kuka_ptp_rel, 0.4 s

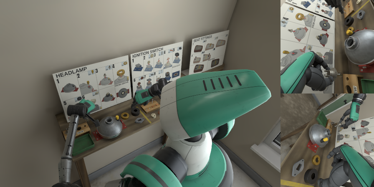R joints 56 82 -53 134 69 -49 -14, 447 -208 129, 38 -17 -91, 47 88 3, 44, tips 15 7 124, 15 87 125, 6 44 74, -10 40 66, -22 39 60. L joints 64 38 -50 100 65 -62 -32, 585 69 157, 44 3 -90, -28 96 -10, 7, tips 15 -30 124, 16 -61 125, 6 -44 68, -10 -40 60, -21 -40 54. Torso joints 254. Base. Camera -73 428 901, 49 -60 -63, -75 -66 5

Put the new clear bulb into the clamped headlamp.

L: PTP_REL {A1 2.06, A2 -5.65, A3 -0.18, A4 -1.17, A5 15.25, A6 -5.91, A7 -19.32}
L: GRIP(0.0)
L: SET_middle({middle_x 0.1, middle_y -0.1, middle_z -3.1})
L: SET_ring({ring_x 0.1, ring_y -0.9, ring_z -1.5})
L: SET_little({little_x -0.6, little_y -1.3, little_z -2.2})
